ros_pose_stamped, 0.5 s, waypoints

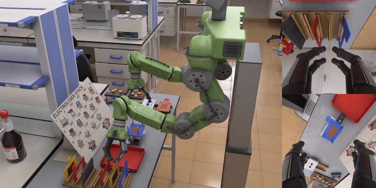R 445 -74 235, 0 0 -100, 82 57 0, 126, tips 18 -74 147, 18 74 147, -18 74 147, -18 -74 146. L 436 330 155, 3 55 -83, -100 3 -2, 15, tips 18 15 147, 18 -16 146, -18 -15 146, -18 15 146. Base. Camera -21 1324 1076, 26 -84 -48, -96 -28 -4
right_pose: {position: {x: 0.4450, y: -0.0742, z: 0.2346}, orientation: {x: 0.463, y: 0.886, z: 0.001, w: 0.002}}
right_gripper: {position: 0.1261}
right_thumb: {thumb_x: 0.0184, thumb_y: -0.0737, thumb_z: 0.1468}
right_index: {index_x: 0.0184, index_y: 0.0738, index_z: 0.1468}
right_middle: {middle_x: -0.0184, middle_y: 0.0738, middle_z: 0.1470}
right_ring: {ring_x: -0.0184, ring_y: -0.0739, ring_z: 0.1464}
left_pose: {position: {x: 0.4361, y: 0.3301, z: 0.1550}, orientation: {x: -0.670, y: 0.684, z: 0.196, w: 0.213}}
left_gripper: {position: 0.0151}
left_thumb: {thumb_x: 0.0183, thumb_y: 0.0153, thumb_z: 0.1465}
left_index: {index_x: 0.0184, index_y: -0.0158, index_z: 0.1462}
left_middle: {middle_x: -0.0184, middle_y: -0.0153, middle_z: 0.1465}
left_ring: {ring_x: -0.0184, ring_y: 0.0152, ring_z: 0.1465}
base: {forward: 0.0000, left: 0.0000, turn_left: 0.000}

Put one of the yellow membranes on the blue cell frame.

right_pose: {position: {x: 0.4443, y: -0.0742, z: 0.2349}, orientation: {x: 0.463, y: 0.886, z: 0.000, w: 0.002}}
right_thumb: {thumb_x: 0.0184, thumb_y: -0.0738, thumb_z: 0.1469}
right_index: {index_x: 0.0184, index_y: 0.0738, index_z: 0.1469}
right_middle: {middle_x: -0.0184, middle_y: 0.0737, middle_z: 0.1470}
right_ring: {ring_x: -0.0184, ring_y: -0.0738, ring_z: 0.1465}
left_pose: {position: {x: 0.4352, y: 0.3525, z: 0.1228}, orientation: {x: -0.684, y: 0.676, z: 0.193, w: 0.195}}
left_gripper: {position: 0.0154}
left_index: {index_x: 0.0184, index_y: -0.0162, index_z: 0.1464}
left_middle: {middle_x: -0.0184, middle_y: -0.0153, middle_z: 0.1464}
left_ring: {ring_x: -0.0184, ring_y: 0.0153, ring_z: 0.1464}
base: {forward: 0.0001, left: 0.0002, turn_left: 0.000}
